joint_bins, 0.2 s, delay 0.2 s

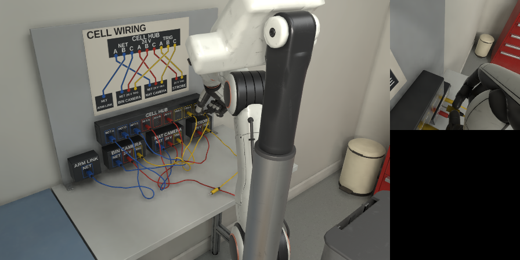R joints 29 23 83 -30 53 63, 696 -354 157, 39 22 -89, 5 -98 -21, 0, tips 24 53 154, 26 78 157, 9 65 88, -14 62 79, -32 59 71. Torso joints 429. Base. Camera -288 468 772, 69 -55 -47, -62 -79 1

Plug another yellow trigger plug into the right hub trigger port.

127 131 124 128 129 128 0 128 128 128 128 128 128 128 128 128 128 128 128 128 128 128 128 128 128 128
